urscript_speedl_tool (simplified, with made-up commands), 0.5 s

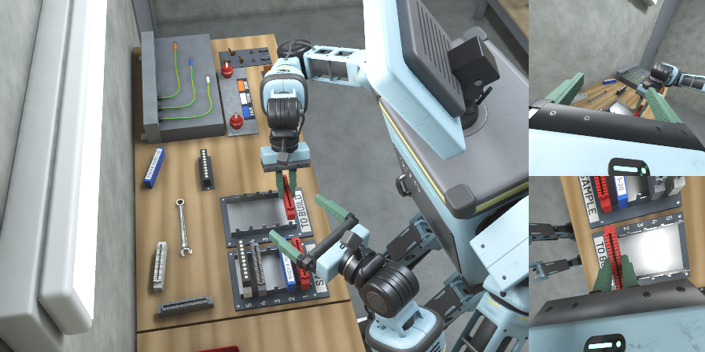R 59 1030 788, 6 92 -40, -99 -1 -17, 17. L 67 802 553, -69 7 72, 72 1 69, 110. Base. Camera 1122, 0 77 63, 100 0 0

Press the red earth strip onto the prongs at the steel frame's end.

right: speedl(in_tool([-0.009, -0.003, 0.025, 0.00, -0.02, 0.02]), a=5)
right: rq_move(255)
left: speedl(in_tool([0.000, 0.000, 0.000, 0.00, 0.00, 0.00]), a=5)
left: rq_move(0)
set_base([0.000, 0.000, 0.000])
